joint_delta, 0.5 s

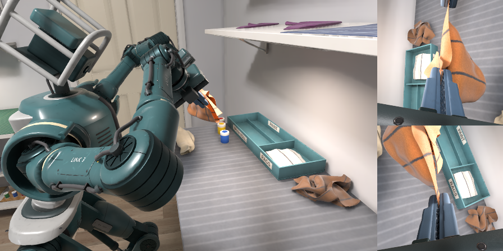R joints 110 45 -72 124 87 -72 -7, 419 -48 285, 55 50 -67, 81 -11 58, 2. L joints 133 52 -97 121 107 -56 -37, 419 78 303, 50 -54 -68, -73 16 -66, 3. Torso joints 268. Base. Camera 303 -709 498, 10 92 -39, 99 -13 -7

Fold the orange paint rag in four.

R561466503479483438441498 L565474466537394493695515
